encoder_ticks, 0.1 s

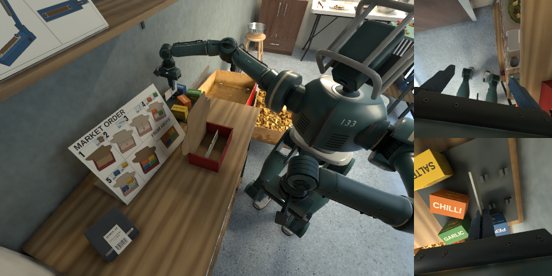R joints 5 108 -30 50 119 -84 -67, 248 -760 105, -2 -1 -100, 34 -94 0, 2. L joints 104 20 -86 84 -78 100 -114, 478 53 168, 0 0 -100, 0 -100 0, 110. Torso joints 291. Base. Camera 793 79 752, -47 -48 -74, -71 70 -1
2103,3280,1708,2619,3400,1091,1285,2,3231,2271,1072,3003,1164,3187,750,110,291,0,0,2048

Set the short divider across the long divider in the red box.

2222,3348,1587,2739,3427,1102,1370,3,3230,2272,1072,3003,1164,3187,750,110,291,0,0,2048
